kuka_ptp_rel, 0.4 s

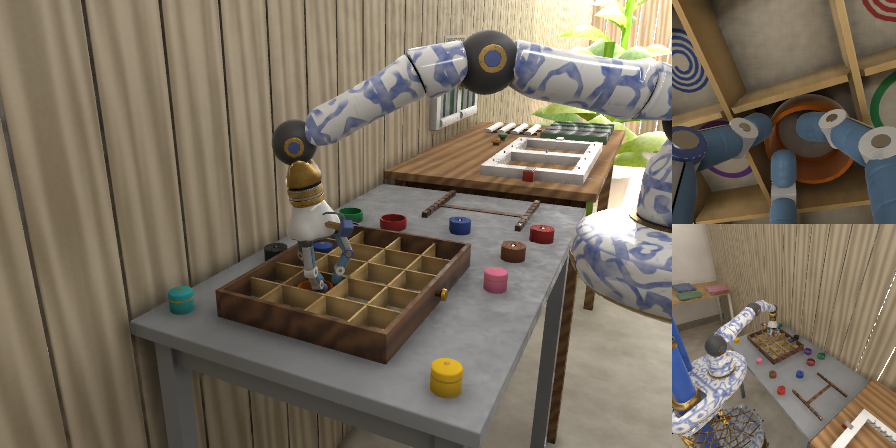R joints -5 70 11 49 -14 72 -9, 640 89 42, -16 -7 -98, 90 40 -18, 20, tips 0 -18 147, 16 9 146, -16 9 146. Torso joints 568. Base. Camera 402 977 458, 22 -92 -32, -97 -23 -2

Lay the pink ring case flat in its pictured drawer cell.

PTP_REL {A1 0.27, A2 -3.10, A3 0.11, A4 2.16, A5 0.26, A6 0.95, A7 0.01}
GRIP(22.7)
SET_thumb({thumb_x 0.0, thumb_y -2.7, thumb_z -0.5})
SET_index({index_x 3.2, index_y 1.0, index_z 0.0})
SET_middle({middle_x -2.2, middle_y 0.8, middle_z -0.1})
